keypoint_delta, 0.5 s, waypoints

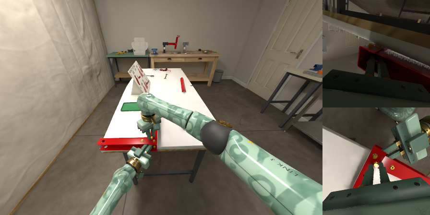R -54 452 383, 3 100 -2, -75 1 -67, 17. L -56 491 368, 49 0 87, -87 4 49, 10. Base. Head 0 35. Camera 532, 0 57 82, 100 0 0

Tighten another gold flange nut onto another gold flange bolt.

R497500496473501495530500504 L500500500509499495491500505 B500500500
